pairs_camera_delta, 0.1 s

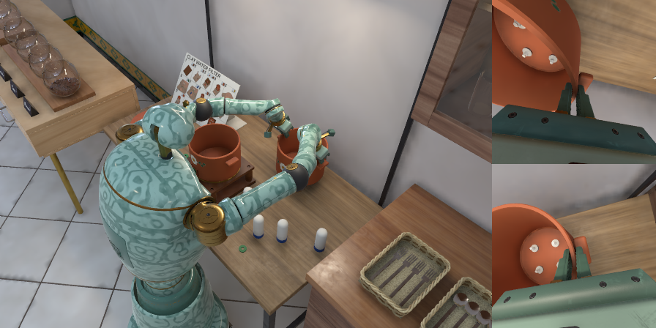R 311 -18 1743, 34 45 83, 62 55 -55, 10. L 176 -134 1857, 32 43 84, -66 -54 53, 10. Base. Camera 1429, -1 -70 -72

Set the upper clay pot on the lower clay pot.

R: position x=+0 y=-2 z=-4 rotation rx=+0.7 ry=-0.9 rz=-0.9 grip=-10 | L: position x=+0 y=-3 z=-4 rotation rx=+0.2 ry=+1.1 rz=+0.5 grip=-10 | base forward=+0 left=+0 turn_left=+0.0
